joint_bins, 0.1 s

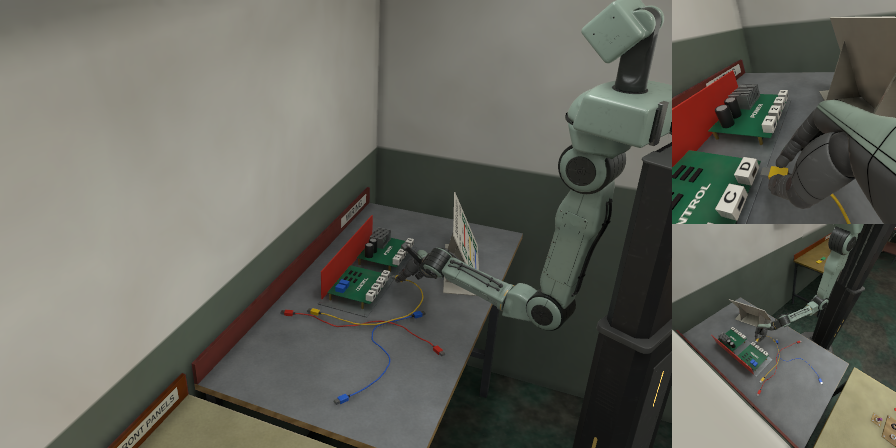R joints -7 -1 96 -36 -55 101, 647 -18 58, 60 21 -77, 33 -94 0, 4, tips 20 38 148, 21 69 150, 8 54 75, -13 51 67. Torso joints 721. Base. Camera -557 1321 1221, 66 -58 -48, -66 -75 -1

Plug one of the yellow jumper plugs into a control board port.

127 129 127 128 128 129 1 128 128 128 128 128 128 128 128 128 128 128 128 128 128 128 128
